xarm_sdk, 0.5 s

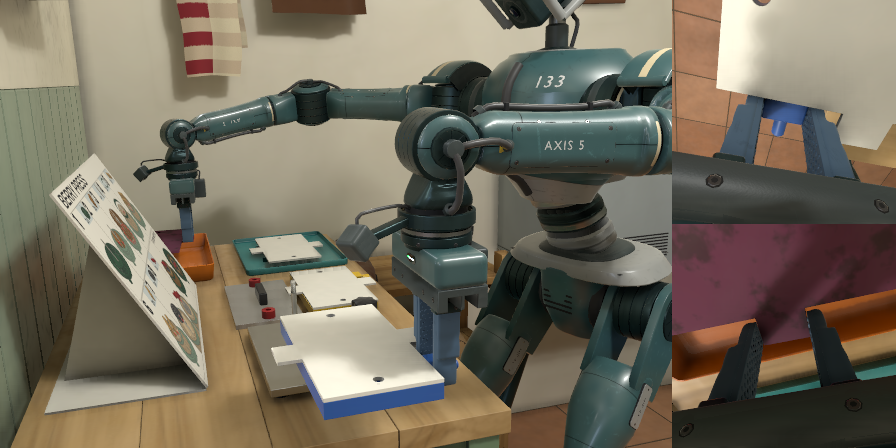R 522 -528 68, 0 2 -100, -40 -91 -2, 35. L 595 309 110, 0 -1 -100, -32 -95 1, 29. Base. Camera 977 726 381, -54 -81 -23, -83 56 -4
right.set_servo_cartesian([521.6, -527.8, 68.0, -178.9, 0.5, -23.8])
right.set_gripper_position(273)
left.set_servo_cartesian([594.5, 309.2, 110.2, 179.6, -0.4, -18.5])
left.set_gripper_position(228)
base.move(0.0, 0.0, 0.0)

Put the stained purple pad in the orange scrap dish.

right.set_servo_cartesian([512.0, -524.6, 52.3, -178.8, 0.2, -23.7])
right.set_gripper_position(251)
left.set_servo_cartesian([594.5, 309.0, 111.1, 179.3, -0.7, -18.5])
left.set_gripper_position(0)
base.move(-0.1, -0.1, 0.0)
